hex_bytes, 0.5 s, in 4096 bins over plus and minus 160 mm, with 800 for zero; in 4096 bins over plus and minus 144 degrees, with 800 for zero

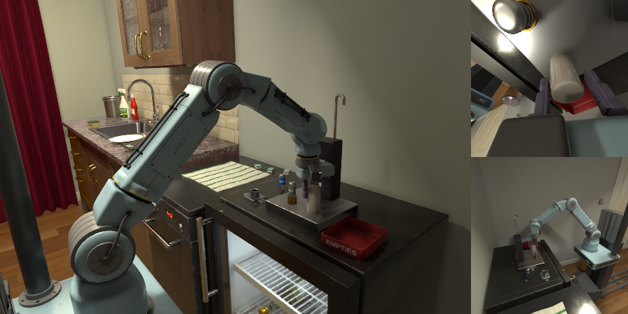R 197 381 887, 1 100 1, 97 -1 23, 50. Base. Camera 474, -1 28 96, 100 4 0

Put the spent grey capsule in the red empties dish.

8D67AA5CF7BE8628F8596800800800
